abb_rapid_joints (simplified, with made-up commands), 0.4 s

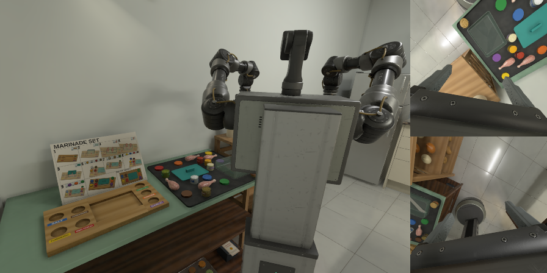R joints 133 25 -129 88 -74 39 145, 563 -279 1177, 0 0 -100, 0 -100 0, 110. L joints 126 9 -129 71 -72 43 147, 615 181 1155, 0 0 -100, 0 100 0, 110. Torso joints 764. Base. Camera -704 117 1402, 93 22 -30, 24 -97 3
T_ROB_R: MoveAbsJ [133.1,24.9,-128.7,88.0,-74.4,38.9,145.0], v10, fine, tool0;
T_ROB_R: g_MoveTo 110.0;
T_ROB_L: MoveAbsJ [125.6,9.3,-128.8,71.5,-71.6,43.2,147.0], v10, fine, tool0;
T_ROB_L: g_MoveTo 110.0;
Set_torso [764.3];
Set_base [0.0,0.0,0.0];

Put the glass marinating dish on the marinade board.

T_ROB_R: MoveAbsJ [133.4,25.5,-128.4,89.0,-74.4,38.6,145.5], v150, fine, tool0;
T_ROB_L: MoveAbsJ [125.8,9.6,-128.3,72.4,-71.7,42.7,147.6], v100, fine, tool0;
Set_base [34.4,0.4,1.3];
